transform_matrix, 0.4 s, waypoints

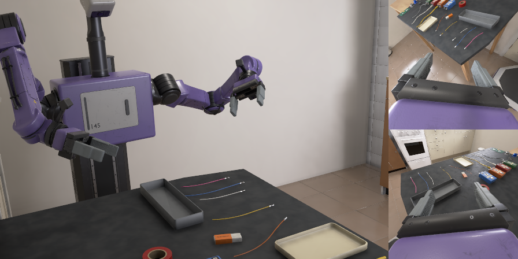R 553 -150 178, 62 71 -33, 78 -58 22, 94. L 411 387 191, 65 -55 -52, -76 -52 -40, 94. Camera 1538 -418 503, -85 45 -27, 48 87 -6
right matrix: 0.037 0.782 0.622 0.553 0.396 -0.583 0.710 -0.150 0.918 0.220 -0.331 0.178; gripper: 0.094
left matrix: 0.050 -0.757 0.651 0.411 -0.655 -0.517 -0.551 0.387 0.754 -0.399 -0.522 0.191; gripper: 0.094

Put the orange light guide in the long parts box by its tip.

right matrix: 0.038 0.782 0.622 0.553 0.396 -0.584 0.709 -0.150 0.918 0.219 -0.331 0.158
left matrix: 0.050 -0.757 0.651 0.411 -0.656 -0.517 -0.550 0.387 0.753 -0.399 -0.522 0.170
